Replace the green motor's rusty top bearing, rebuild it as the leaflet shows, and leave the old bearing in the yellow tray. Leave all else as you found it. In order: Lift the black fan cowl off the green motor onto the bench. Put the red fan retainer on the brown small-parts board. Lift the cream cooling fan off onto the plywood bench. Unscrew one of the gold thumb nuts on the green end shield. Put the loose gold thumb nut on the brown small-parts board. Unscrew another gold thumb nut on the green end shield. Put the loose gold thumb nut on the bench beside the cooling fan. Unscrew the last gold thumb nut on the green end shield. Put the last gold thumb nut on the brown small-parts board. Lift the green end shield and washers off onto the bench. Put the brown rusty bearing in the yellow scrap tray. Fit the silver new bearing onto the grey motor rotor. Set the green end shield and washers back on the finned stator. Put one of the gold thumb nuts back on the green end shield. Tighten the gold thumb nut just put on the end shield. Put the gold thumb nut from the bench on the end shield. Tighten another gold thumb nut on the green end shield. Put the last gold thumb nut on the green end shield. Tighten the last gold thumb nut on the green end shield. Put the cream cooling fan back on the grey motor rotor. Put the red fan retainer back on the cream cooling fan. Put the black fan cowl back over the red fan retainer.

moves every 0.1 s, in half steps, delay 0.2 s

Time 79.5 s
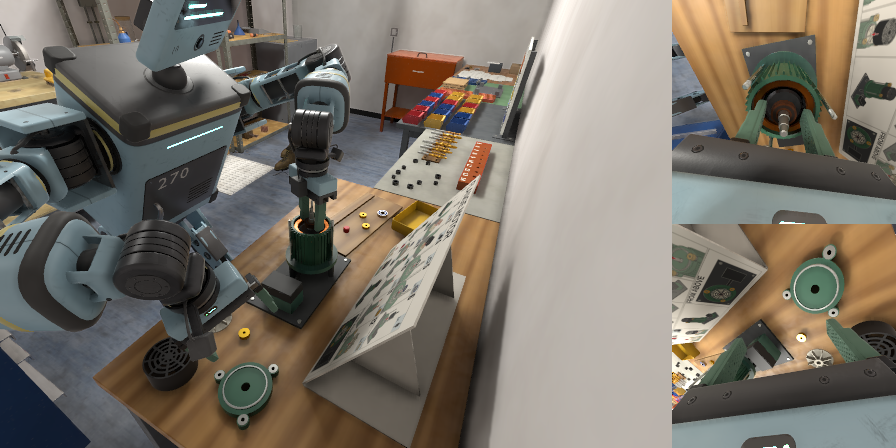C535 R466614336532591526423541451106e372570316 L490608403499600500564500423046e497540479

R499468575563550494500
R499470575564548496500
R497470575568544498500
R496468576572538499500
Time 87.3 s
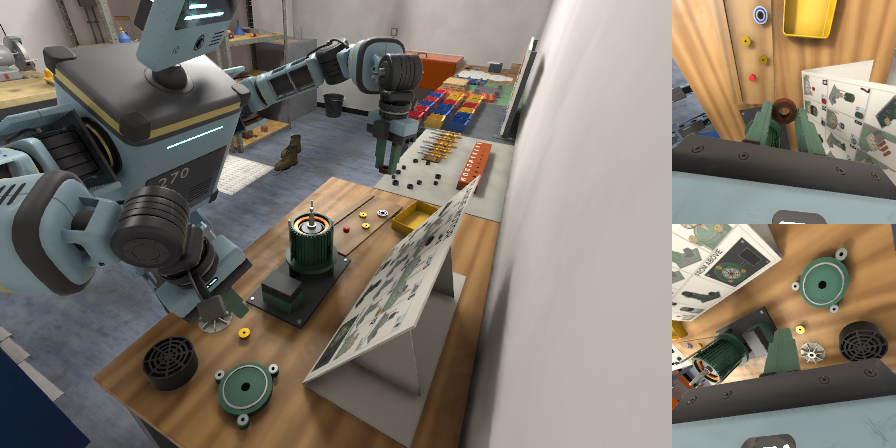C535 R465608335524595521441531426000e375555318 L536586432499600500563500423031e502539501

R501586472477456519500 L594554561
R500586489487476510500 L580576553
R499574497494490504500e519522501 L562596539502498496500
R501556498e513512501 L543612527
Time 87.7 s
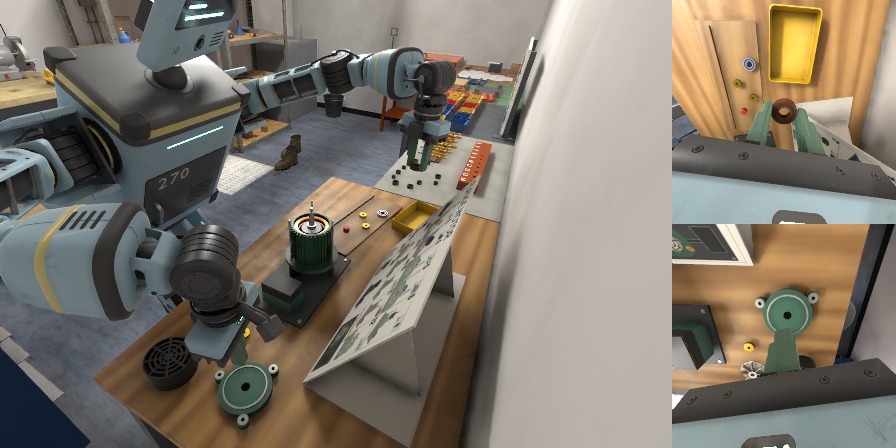C535 R465625325502600503478503403000e388558320 L558593447499600499563500423031e505547502

R500530500e504508500 L522620514501500498500
L510618506e509552499
L502594501e505540498
L501562498e502526496
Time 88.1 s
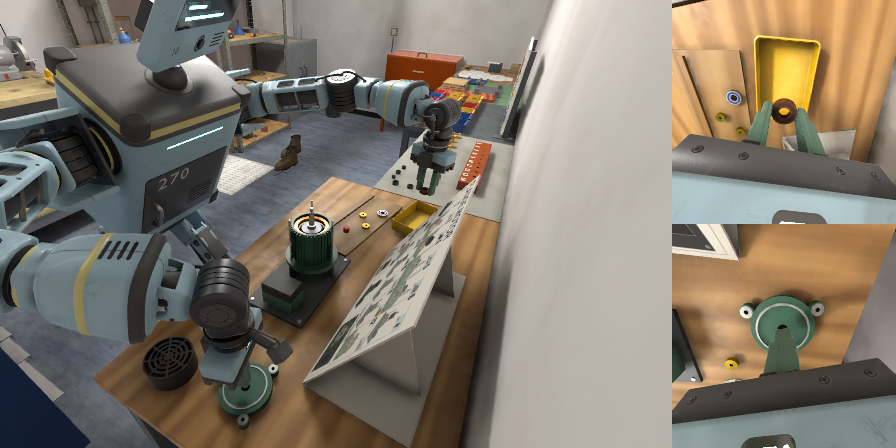C535 R464637324500600500482500402000e391561320 L568616453500600500564500423031e508560501

R500502500 L498536499
hold
hold
L500498500
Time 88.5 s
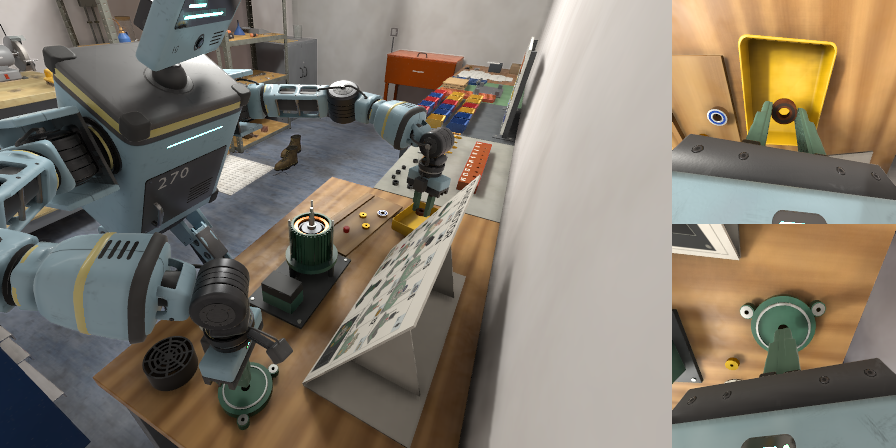C535 R464637324500600500482500402000e391561320 L569631453500600500564500423031e509566501

L500502500
L500522500
L500540500
L500546500
L500538500
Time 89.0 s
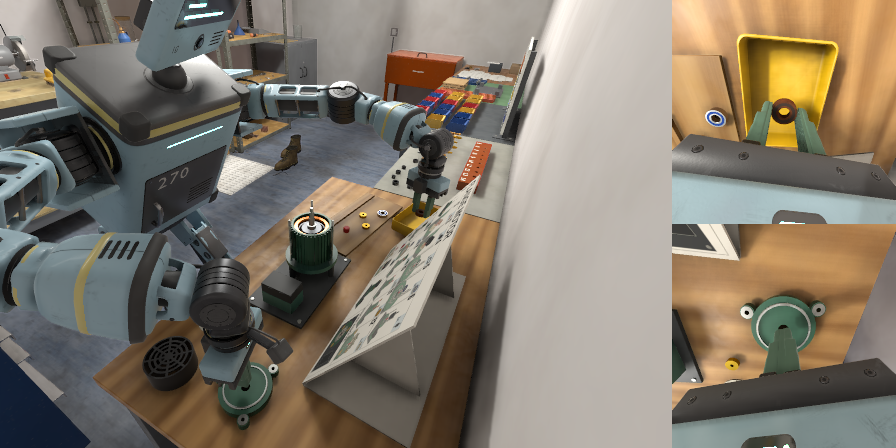C535 R464637324500600500482500402000e391561320 L569633453500600500564500423031e509567501

L498532499
L500522500
L500514500
hold
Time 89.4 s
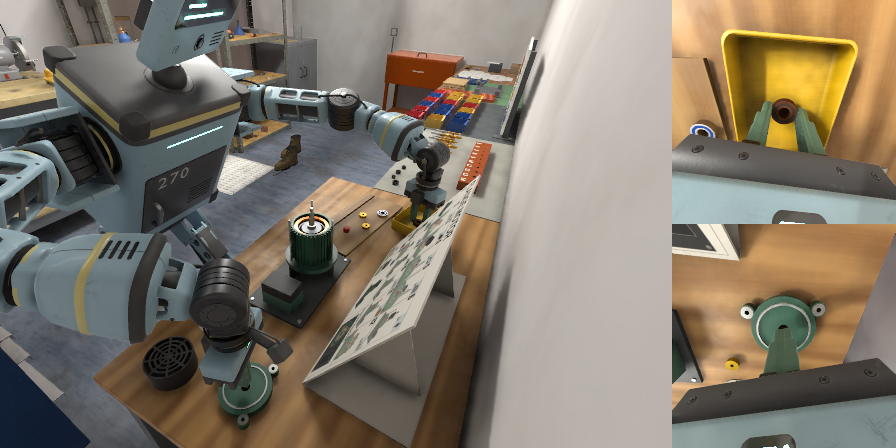C535 R464637324500600500482500402000e391561320 L569642453500600500564500423031e509572500

hold
L500508500
L500504500
L500502500
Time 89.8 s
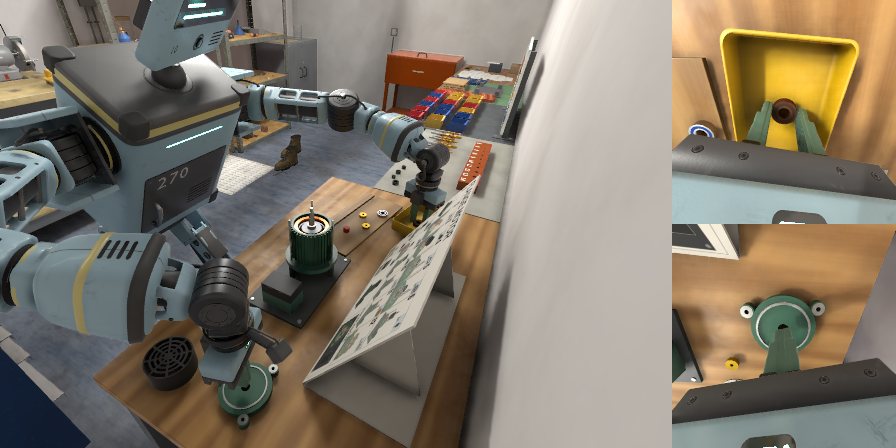C535 R464637324500600500482500402000e391561320 L569642453500600500564500423031e509572499

hold
hold
R500500500500500500540 L500502500500500500511
R500500500500500500540
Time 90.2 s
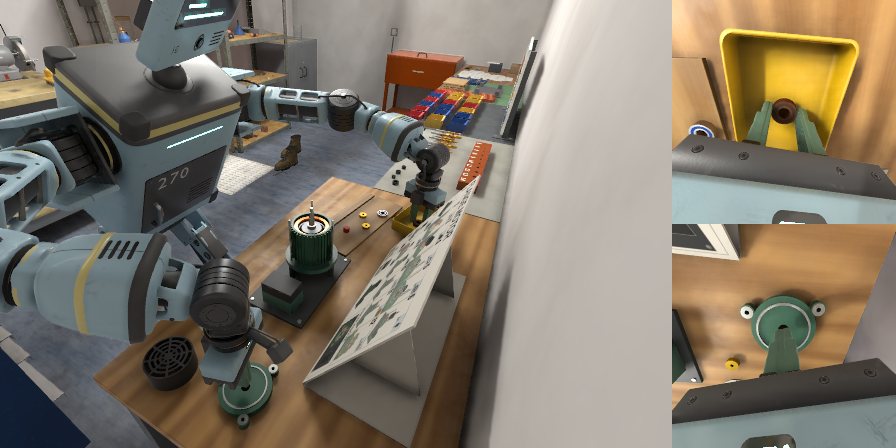C535 R464637324500600500482500402000e391561320 L569642453500600500564500423031e509572500

R500500500500500500540
R500500500500500500540
R500500500500500500540 L500498500
R500500500500500500540
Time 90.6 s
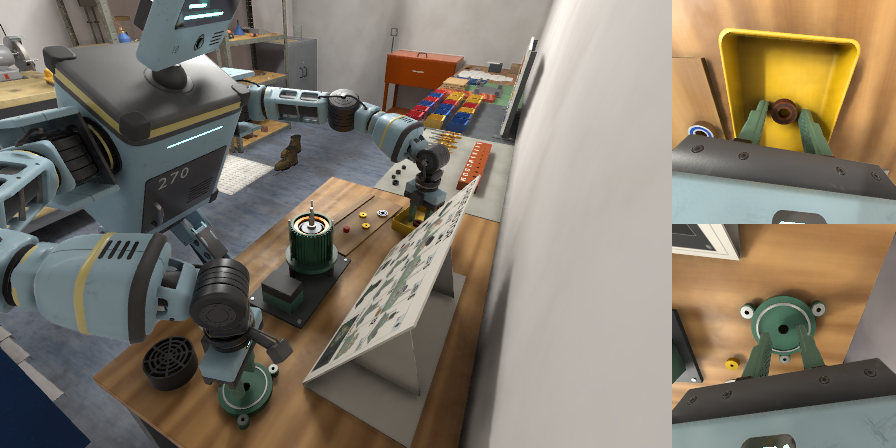C535 R464637324500600500482500402041e391561320 L569642453500600500564500423042e509572500

R500500500500500500540
R500500500500500500530
hold
hold
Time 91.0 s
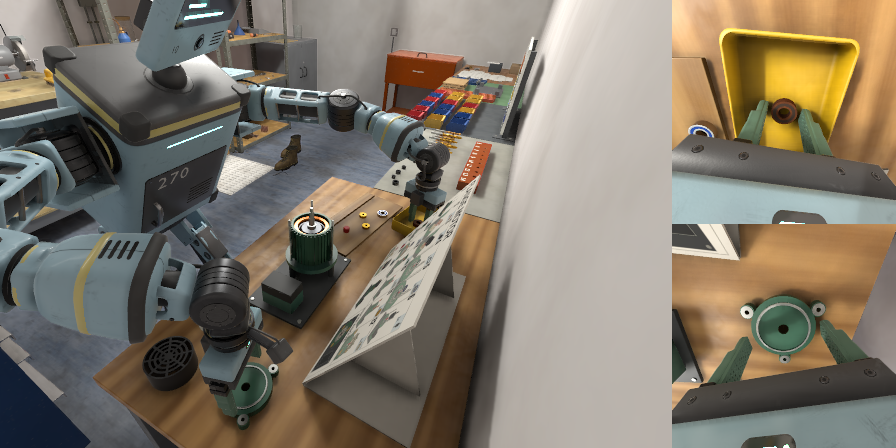C535 R464637324500600500482500402098e391561320 L569642453500600500564500423042e509572500

R500500500500502500500 L500492500
R500500500500506500500 L500478500
R500500500500514500500 L499454502
R500500500500522500500 L495430502
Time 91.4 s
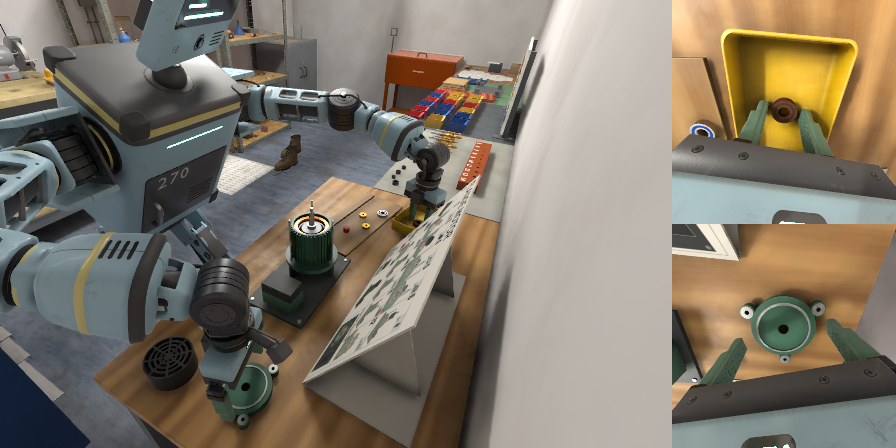C535 R464637324500600500481500402107e391561320 L569640453500600500564500423042e509571500

R500500500500522500500 L479428509
R500500500500516500500 L455448520
R500500500500508500500 L436470534
L420486541
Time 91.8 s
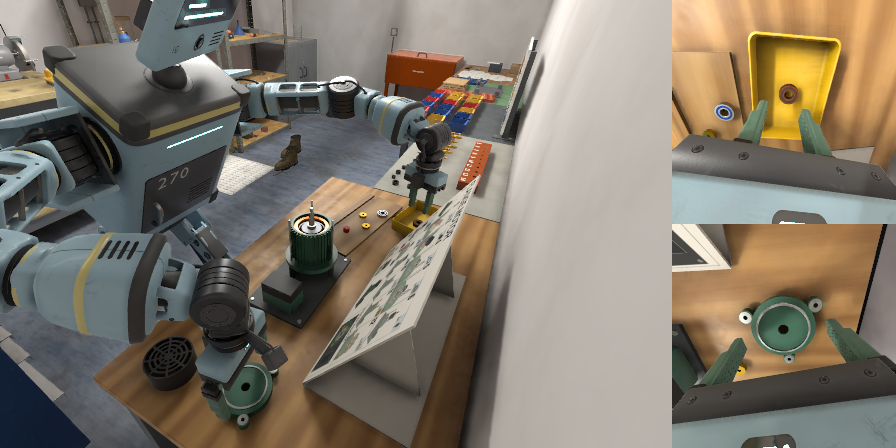C535 R464637324500600500467500406107e391561320 L565627455501600500564500423042e509564505

L413502542
L425526536e486492570
L444546525
L469552513
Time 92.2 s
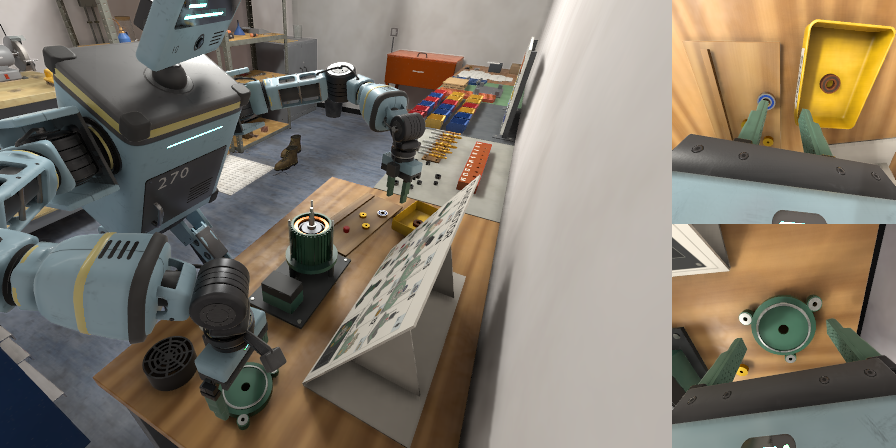C535 R464637324500600500465500406107e391561320 L548625463501600500564500423042e507557525

L489546506
L499528502
hold
hold
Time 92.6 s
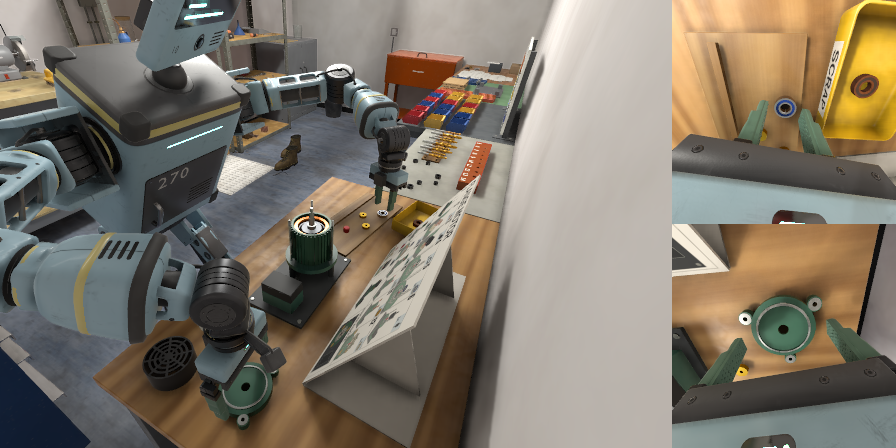C535 R464637324500600500465500406107e391561320 L543636466500600500564500423042e506560531

hold
L499510493500500500504
L496520488
L497526492
L499524497
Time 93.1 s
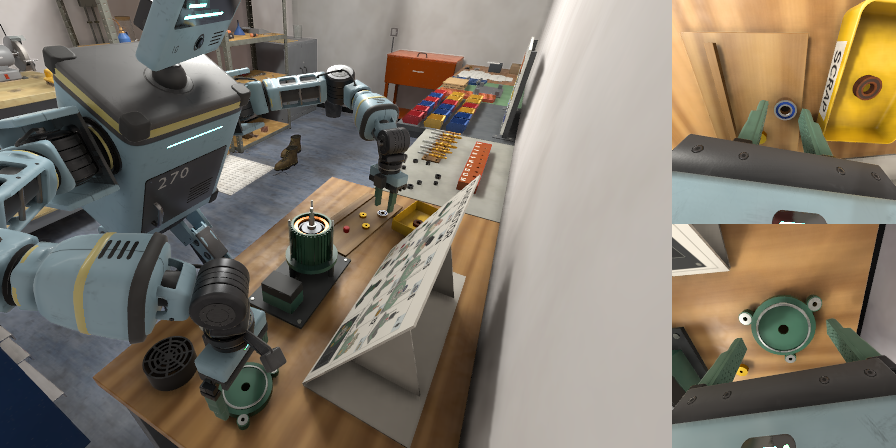C535 R464637324500600500465500406107e391561320 L543637466500600500564500423043e506561530

L500514500
hold
hold
hold
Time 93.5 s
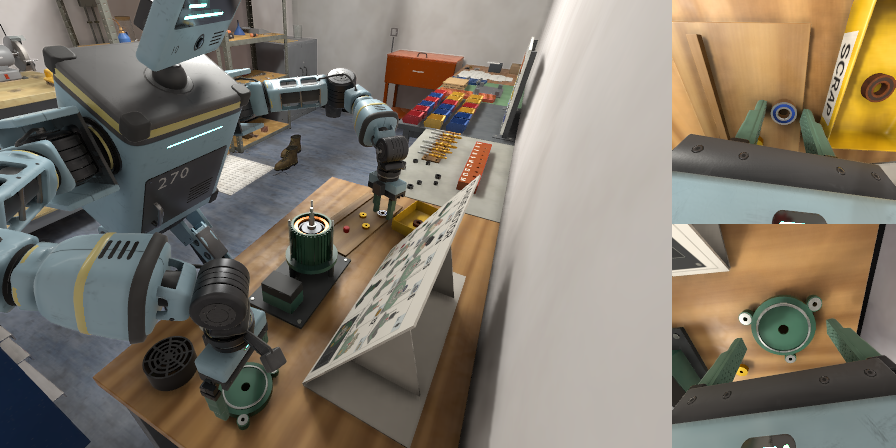C535 R464637324500600500465500406107e391561320 L542641464500600500564500423046e507563529

L500500500500500500475
hold
hold
hold
hold
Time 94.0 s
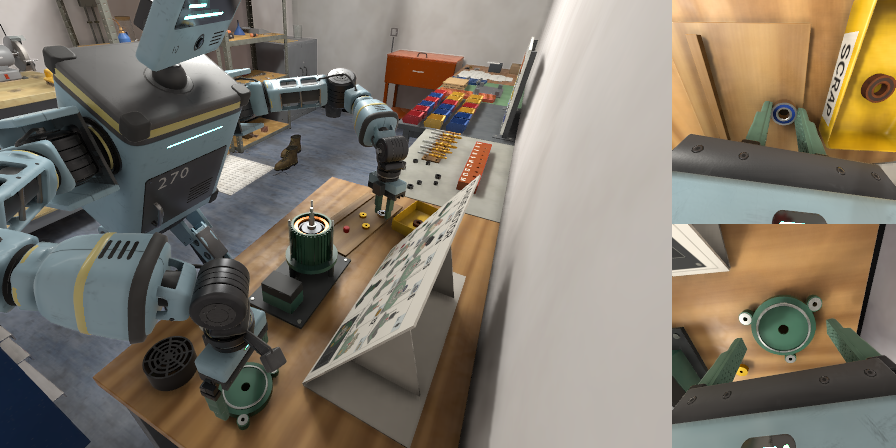C535 R464637324500600500465500406107e391561320 L542641464500600500564500423031e507563529

hold
L500492500
L500478500
L500452500
L500422500
L499398497e489456511
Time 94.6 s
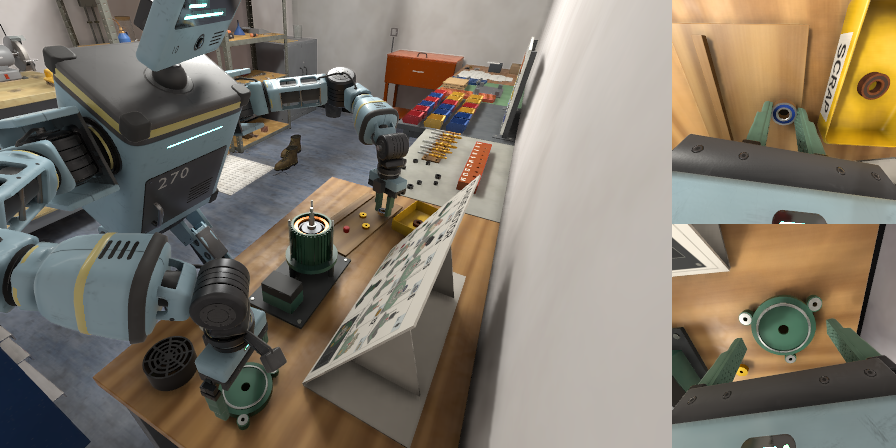C535 R465637324500600500465500406107e391561320 L542638464500600500564500423031e507562529

L496384494e488446504
L488382486e490448494
L478382474e489448485
L464392457
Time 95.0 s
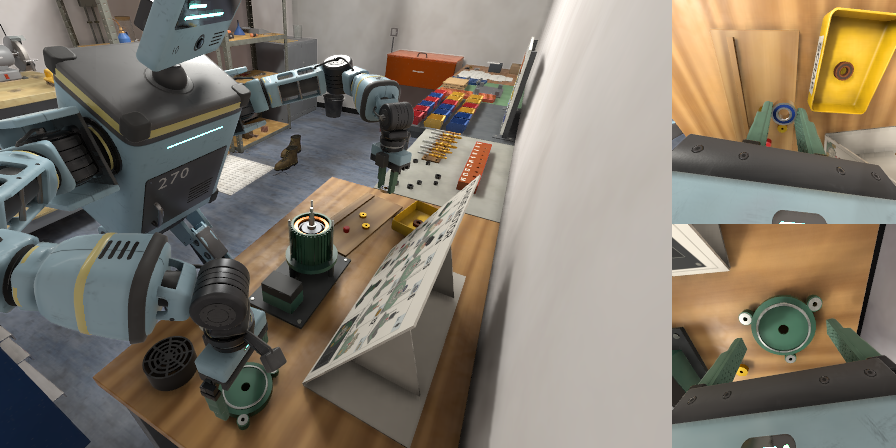C535 R464637324500600500465500406107e391561320 L542615464501600500564500423031e504553531

L447412439
L434432423
L428456414499500502500
L422476407e493468432
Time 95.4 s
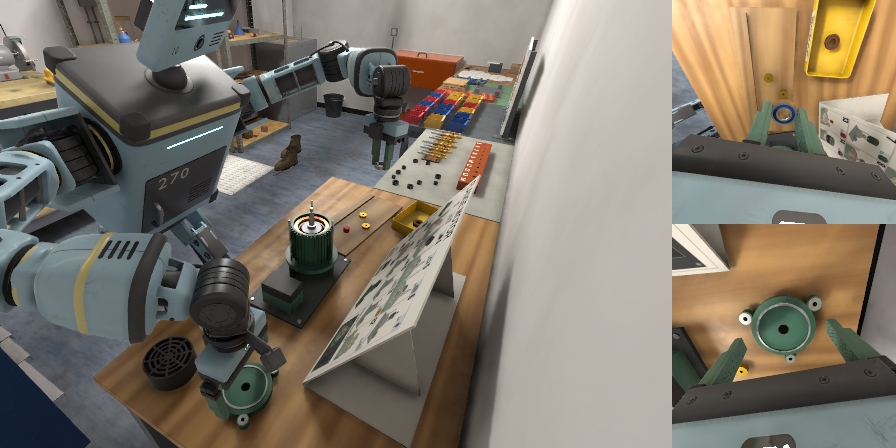C535 R464637324500600500465500406107e391561320 L532594453501600501564500423031e502542525

L421490404
L421496404
L419500404
L420500406
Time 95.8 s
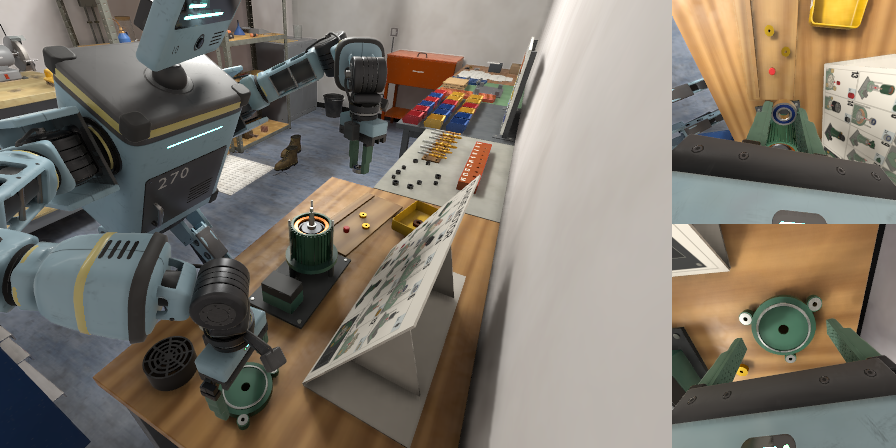C535 R464637324500600500465500406107e391561320 L515589433500600501564500423031e501536511

L418500405
L428504414
L439514427
L458524450
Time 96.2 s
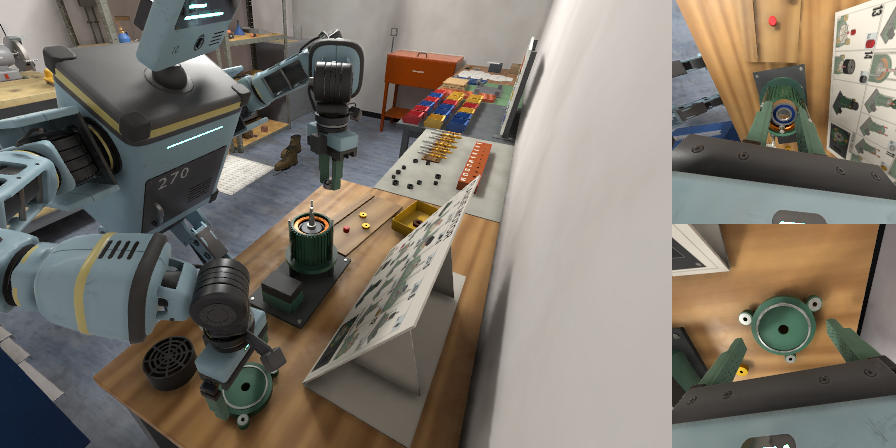C535 R464637324500600500465500406107e391561320 L498589412500600501564500423031e498533491

L478530476
L494524493
L500512500
hold
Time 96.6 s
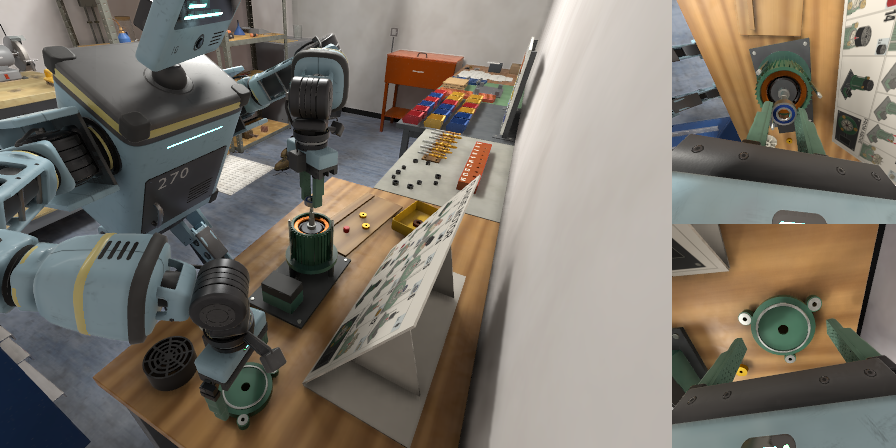C535 R464637324500600500465500406107e391561320 L490594403500600500564500423031e494535480

hold
R499518502500502500500 L500506500
R499534502500504500500 L500514500
R499538502 L500522500
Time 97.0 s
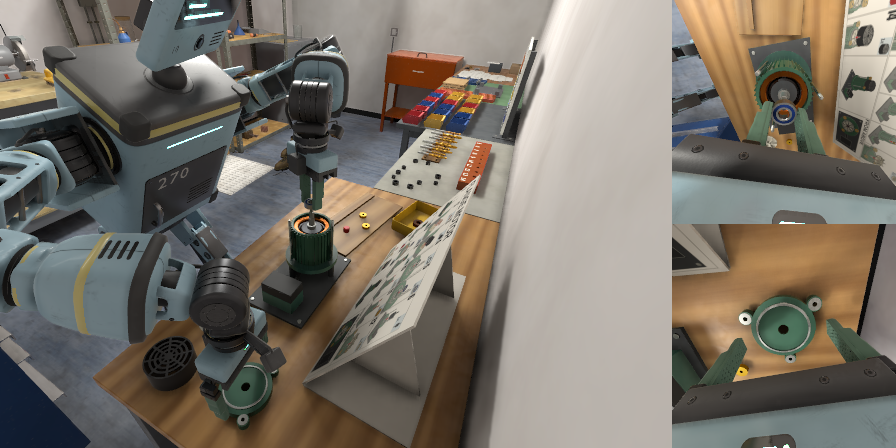C535 R465637324500600500465500406107e391561320 L490595403500600500564500423031e495535480

R500530500 L500524500499502502500
R500518500 L500526500
L500526500e502506496
L499528502
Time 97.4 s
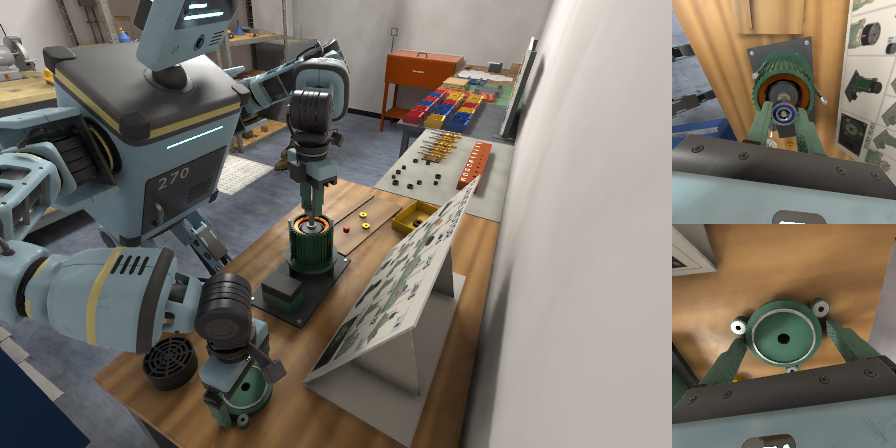C535 R464644325500600500463500407107e392564320 L490600403500600500563500423031e496537480

L500526500
L500518500
hold
hold
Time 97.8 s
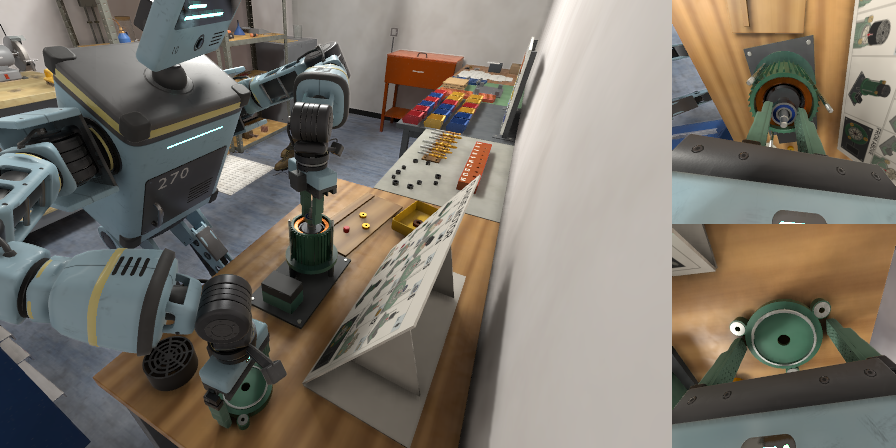C535 R464644325500600500464500407107e392565320 L490605403500600500563500423031e496539479

hold
hold
L500500500
hold
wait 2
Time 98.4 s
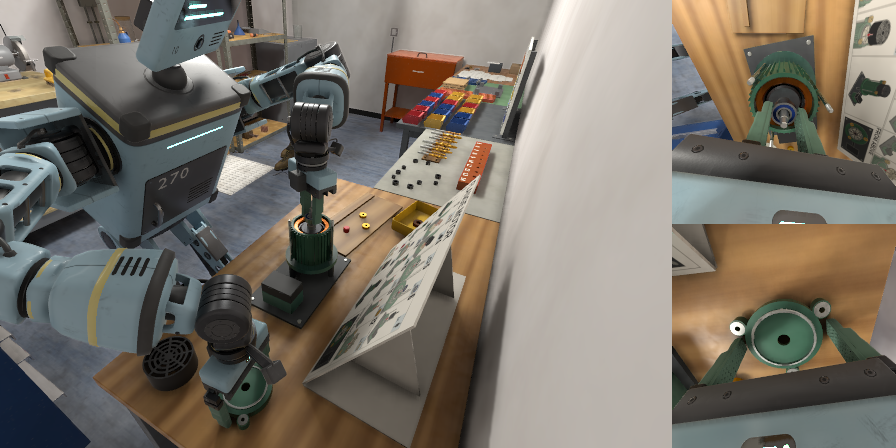C535 R464645325500600500464500407107e392565320 L490605403500600500563500423031e496539479

L500502500500500500510
L500506500500500500508
L500508500
hold
L500494500
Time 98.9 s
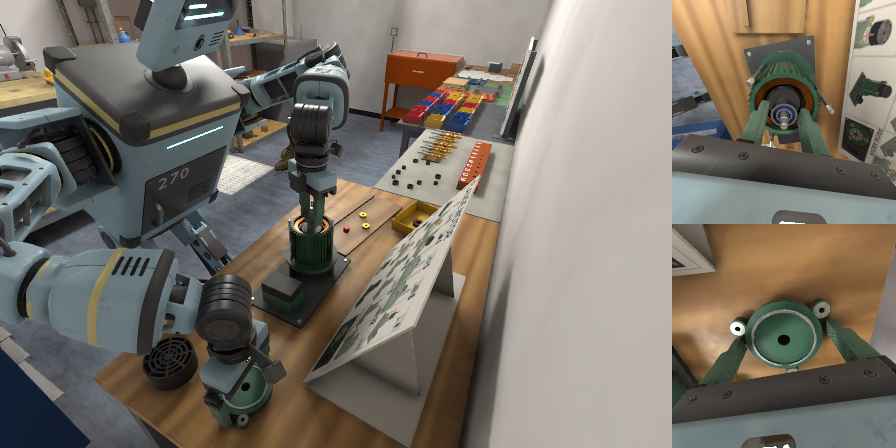C535 R464645325500600500464500407107e392565320 L490605403500600500563500423039e496539479

L500480500
L500474500
L500484500
hold
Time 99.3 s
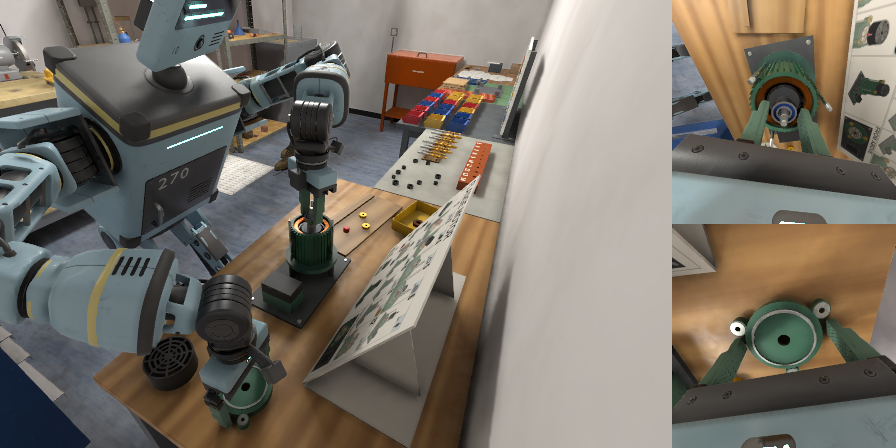C535 R464645325500600500464500407107e392565320 L490603403500600500563500423039e496539479

hold
hold
L500500500500500500480
hold
hold
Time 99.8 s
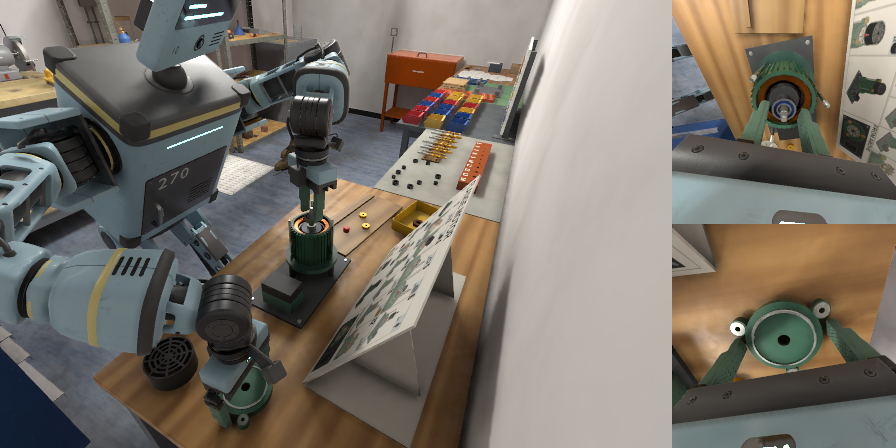C535 R464645325500600500464500407107e392565320 L490602403500600500563500423037e496538480

hold
hold
L500508500
L500518500
L500524500
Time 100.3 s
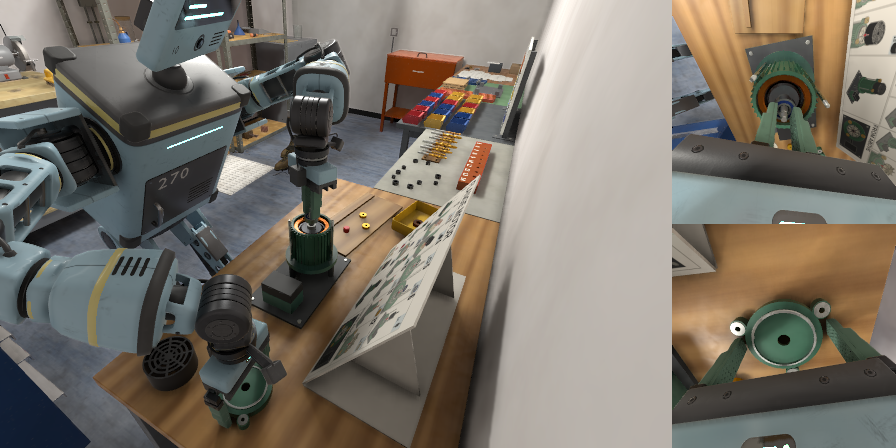C535 R464645325500600500464500407107e392565320 L490602403500600500563500423019e496538480

L500532500
L502544501
L502550501
L500542500
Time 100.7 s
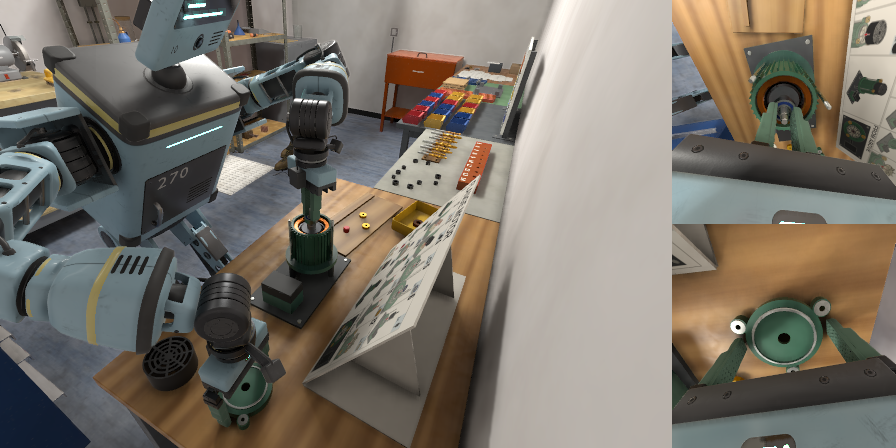C535 R464644325500600500464500407107e392565320 L490604403500600499563499423019e496539480

L500532500
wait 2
L500540500
L500546500
L500548500
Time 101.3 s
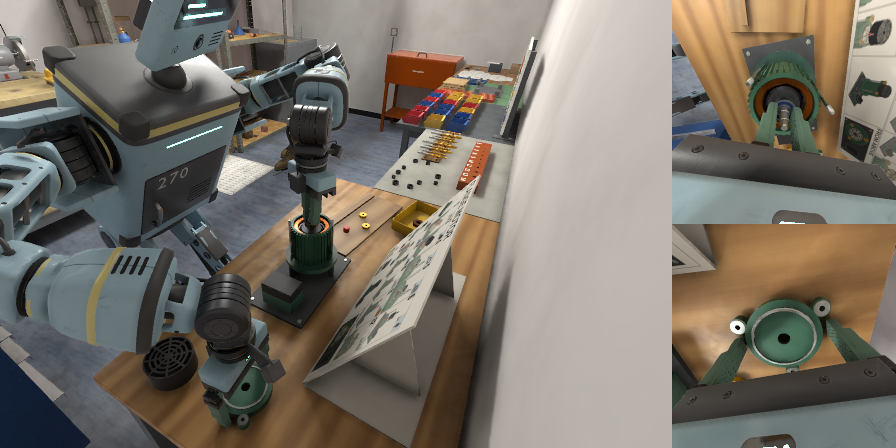C535 R464644325500600500464500407107e392565320 L490606403500600499564499423019e497540479

L502546501
L502534501
L502520501
L500504500
L500490500
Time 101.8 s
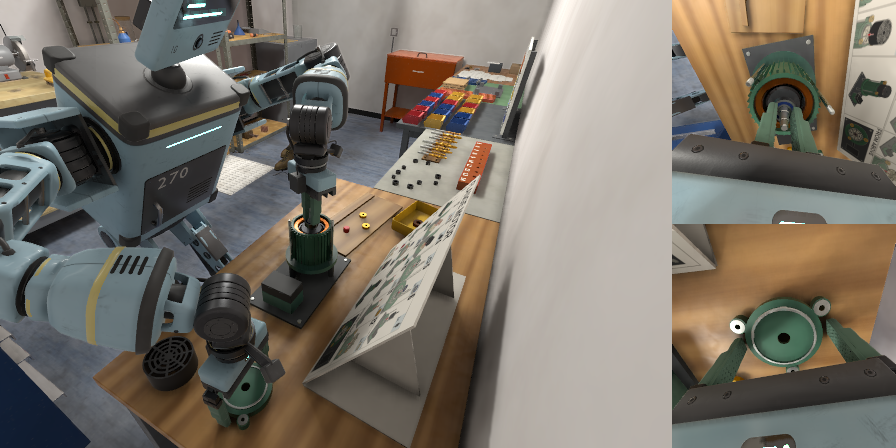C535 R464644325500600500464500407107e392565320 L490606403500600499564499423019e497540479

L500486500
hold
hold
hold
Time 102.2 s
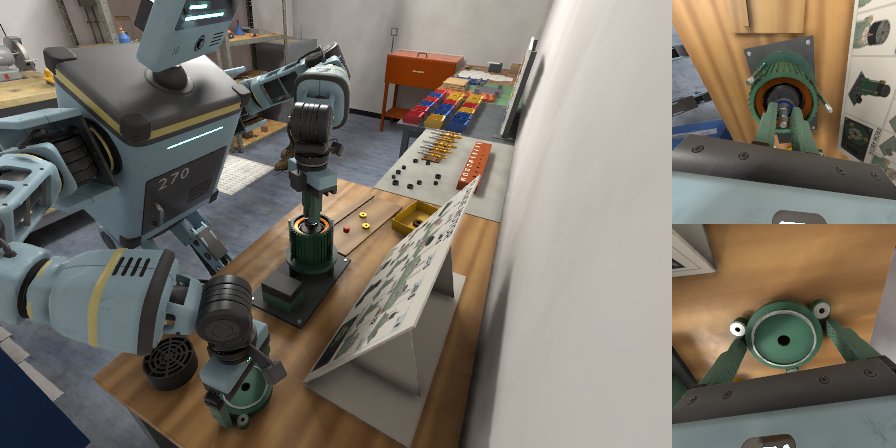C535 R464644325500600500464500407107e392565320 L490604403500600500563500423019e496539479

R500502500500500500474 L500500500500500500513
L500500500
hold
hold
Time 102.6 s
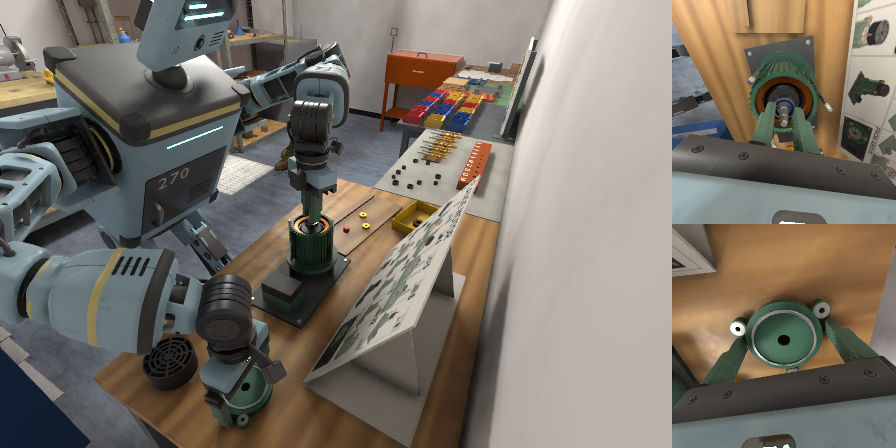C535 R464644325500600500464500407097e392565320 L490604403500600500563500423030e496539480

R500498500 L500498500
R500488500 L500478500
R500474500 L501454503
R500458500 L506438511500498500500
R499446502500498500500 L515436526
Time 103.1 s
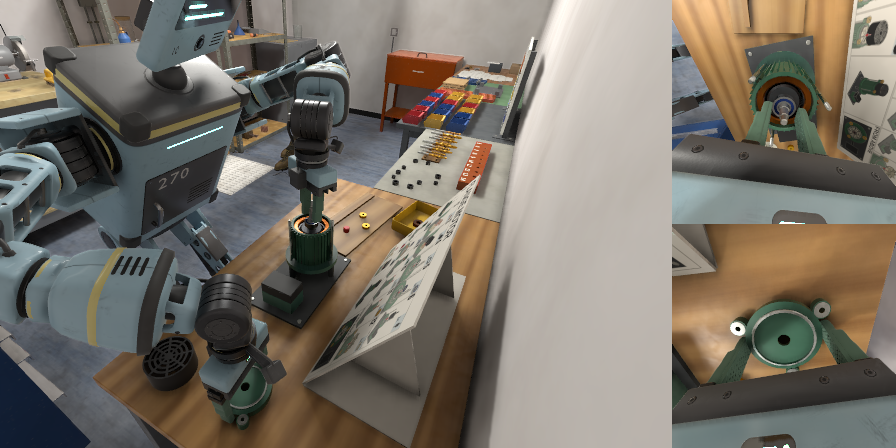C535 R464644325500600500464500407091e392564320 L490602403500600500563500423032e496538480

R500442500500494500500 L536456554500498500500
R500442500501490503500 L551484582500496500500
R501440503501488503500 L563498600500496500500e523498596
R501440503500486500500 L566502603502496501500e518502598
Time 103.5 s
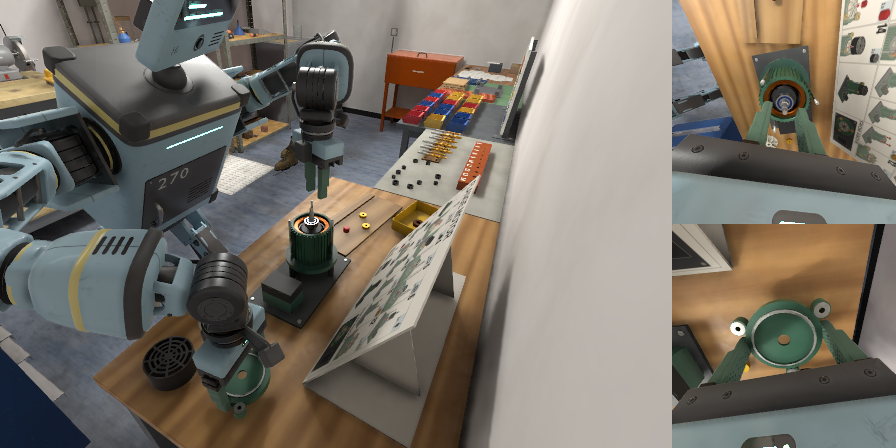C535 R464633324501600500465500406091e390560320 L494590409500600500564500423032e496533487

R499442502500486500500 L567502606502496501500
R500442504500486500500 L565508605500496500500
R503442508500486500500e500472506 L564522602501494498500
R504442512500486500500 L562540597
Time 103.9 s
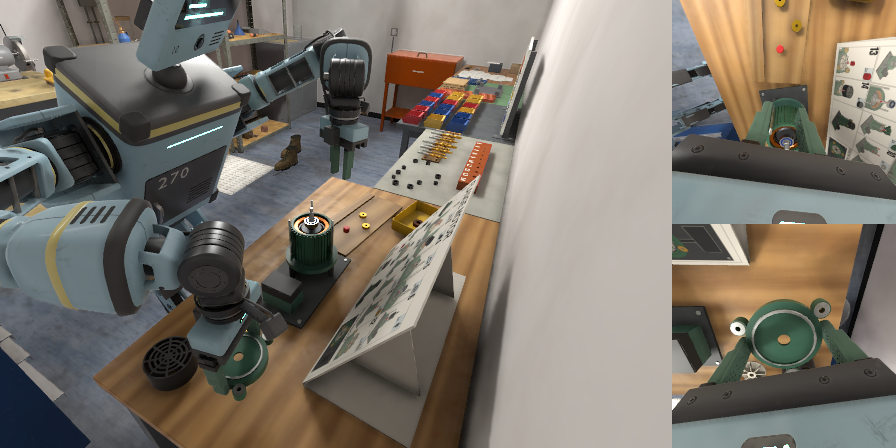C535 R464620325500600501475500403091e389556320 L508590431499600500567500426032e501534508

R504444517500486500500 L554562585502496501500
R506448522500486500500 L546582573502496501500
R509450525500486500500 L534602553500496500500e505544541
R510452532500486500500 L522614535500494500500e507544525
